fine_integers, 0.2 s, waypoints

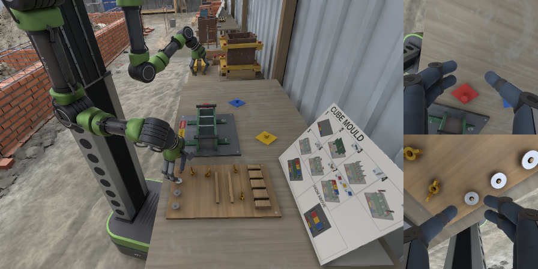R 374 -212 920, -1 -3 -100, -26 -97 3, 37, tips 0 -28 145, 12 26 147, -12 26 147. L 254 528 1013, 0 0 -100, 87 50 0, 39, tips 0 29 145, 12 -27 147, -12 -28 147. Base. Camera 637 -702 1500, -25 76 -60, 96 27 -6
37447,-21195,92017,30884,-4071,-79,3688,0,-2755,14526,1152,2636,14652,-1152,2649,14658,25364,52817,101296,15700,27181,-40,3922,0,2877,14545,1151,-2749,14680,-1151,-2759,14676,0,0,0

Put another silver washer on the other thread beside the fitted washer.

37388,-21650,91075,30800,-4152,14,3691,0,-2835,14500,1151,2644,14647,-1152,2626,14657,25377,52828,101282,15698,27178,-49,3923,0,2934,14536,1152,-2744,14682,-1151,-2747,14699,0,4,1
